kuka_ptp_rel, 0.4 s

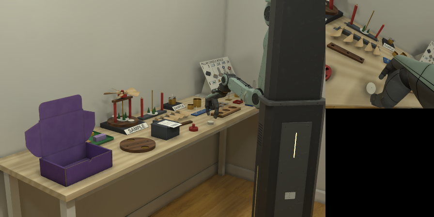R joints -14 5 96 6 -64 -9, 588 163 62, 0 0 -100, 93 38 0, 32, tips 20 21 149, 19 91 150, 8 52 90, -13 48 80. Torso joints 754. Base. Camera -1646 726 735, 96 -11 -27, -12 -99 0

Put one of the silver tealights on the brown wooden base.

PTP_REL {A1 -0.34, A2 0.21, A3 -2.01, A4 -0.15, A5 1.81, A6 0.18}
GRIP(32.3)
